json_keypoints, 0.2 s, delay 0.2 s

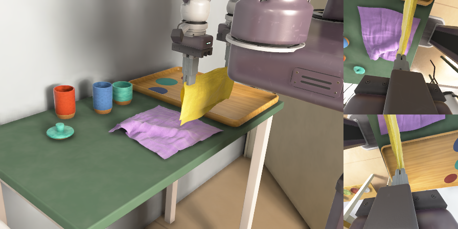R 331 -201 168, 0 1 -100, 100 0 0, 2. L 332 12 171, 0 0 -100, -100 1 0, 2. Base. Camera -193 759 480, 56 -72 -41, -77 -63 6
{"right": {"points": [330.9, -201.4, 288.1, 319.8, -200.5, 168.1, 342.0, -200.5, 168.1]}, "left": {"points": [331.2, 12.7, 291.0, 320.8, 12.4, 170.9, 342.6, 12.3, 171.0]}, "base": [0.0, 0.0, 0.000]}

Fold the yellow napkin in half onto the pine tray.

{"right": {"points": [331.0, -203.0, 288.5, 318.7, -202.8, 168.5, 343.3, -202.8, 168.5]}, "left": {"points": [330.8, 11.0, 290.8, 321.0, 10.2, 170.7, 341.0, 10.1, 170.8]}, "base": [-0.1, 0.1, 0.000]}
